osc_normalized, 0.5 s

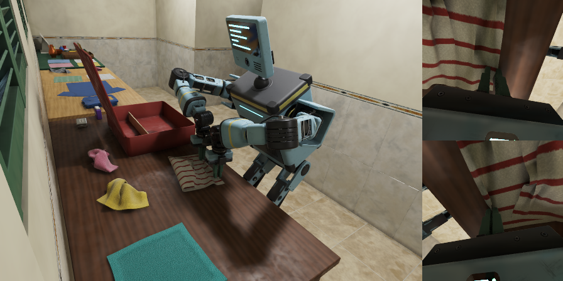R 391 -71 13, 0 0 -100, 98 -19 0, 2. L 404 91 14, 0 1 -100, -98 20 0, 12. Base. Camera 956 843 654, -50 -74 -45, -85 53 6

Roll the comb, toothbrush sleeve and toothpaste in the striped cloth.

[0.000, 0.000, 0.000, 0.000, 0.000, 0.000, 0.94, -0.022, 0.003, 0.009, 0.005, 0.014, 0.000, 0.78, 0.000, 0.000, 0.000]
